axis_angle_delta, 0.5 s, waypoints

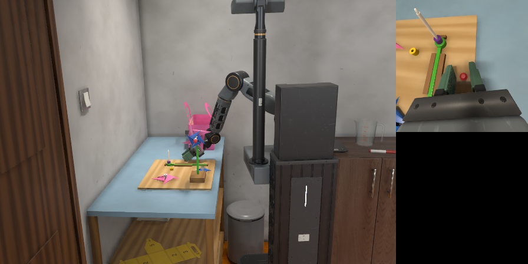R 303 494 37, -5 80 -59, 100 7 1, 30. Base. Camera -1595 466 700, 96 -2 -27, -3 -100 -3

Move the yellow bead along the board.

position: -4.6 2.7 5.7; rotation: 0.77 -0.44 0.46 0.1; gripper: 3.4
base: 0.0 0.0 0.0
